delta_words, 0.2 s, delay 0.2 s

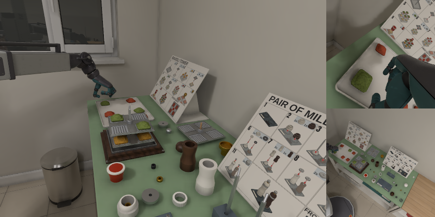R -309 399 1036, -9 99 -7, 93 11 36, 26, tips 16 17 107, 16 79 105, 7 36 87, -9 31 78, -18 32 70. Base. Camera 452, 2 40 92, 100 -4 0

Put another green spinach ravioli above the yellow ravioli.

R left 13 down 15 away 29 ccw 1 tipleft 1 open 1t500500500i500500500m500500499r500500499l500500501 B500500500
